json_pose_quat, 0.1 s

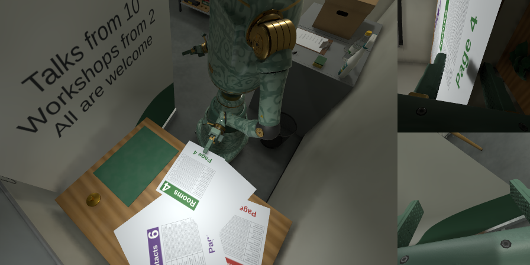R 161 -410 35, 79 -41 -45, -61 -59 -53, 110. L 269 323 8, 71 66 -25, -18 -17 -97, 44. Base. Camera 419 674 861, -15 -48 -87, -96 29 1
{"right": {"position": [0.161, -0.410, 0.035], "rotation": [0.041, -0.722, 0.449, -0.525], "gripper": 0.110}, "left": {"position": [0.269, 0.323, 0.008], "rotation": [0.562, -0.724, 0.317, -0.245], "gripper": 0.044}, "base": [0.000, 0.000, 0.000]}

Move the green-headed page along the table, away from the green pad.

{"left": {"position": [0.268, 0.323, 0.007], "rotation": [0.563, -0.725, 0.313, -0.243], "gripper": 0.004}}
